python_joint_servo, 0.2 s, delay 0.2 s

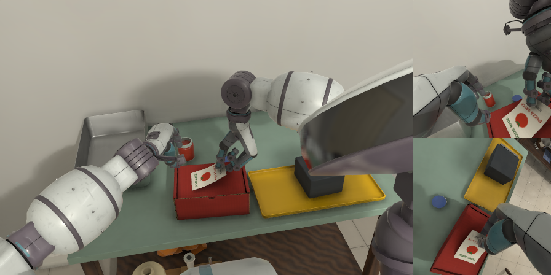R joints 103 18 -79 80 85 -93 159, 768 98 140, -1 67 -74, -21 -73 -65, 0, tips 22 54 151, 24 73 154, 9 56 79. L joints 78 60 -59 112 30 -40 61, 805 224 181, 39 -27 -88, -90 9 -42, 40, tips 22 -27 154, 30 -88 154, 6 -88 155. Torso joints 445. Base. Camera -79 212 883, 80 -7 -60, -14 -99 -7
right.servo_j([1.790, 0.317, -1.373, 1.396, 1.488, -1.629, 2.784])
right.gripper.move(0.000)
right.move_thumb(0.022, 0.054, 0.151)
right.move_index(0.024, 0.073, 0.154)
right.move_middle(0.009, 0.056, 0.079)
left.servo_j([1.356, 1.048, -1.037, 1.950, 0.527, -0.702, 1.068])
left.gripper.move(0.040)
left.move_thumb(0.022, -0.027, 0.154)
left.move_index(0.030, -0.088, 0.154)
left.move_middle(0.006, -0.088, 0.155)
torso.move(0.445)
base.move(0.000, 0.000, 0.000)

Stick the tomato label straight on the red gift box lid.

right.servo_j([1.791, 0.316, -1.372, 1.393, 1.489, -1.630, 2.782])
right.gripper.move(0.002)
right.move_thumb(0.021, 0.042, 0.153)
right.move_index(0.023, 0.075, 0.155)
right.move_middle(0.009, 0.055, 0.089)
left.gripper.move(0.041)
left.move_thumb(0.022, -0.028, 0.154)
left.move_index(0.030, -0.087, 0.154)
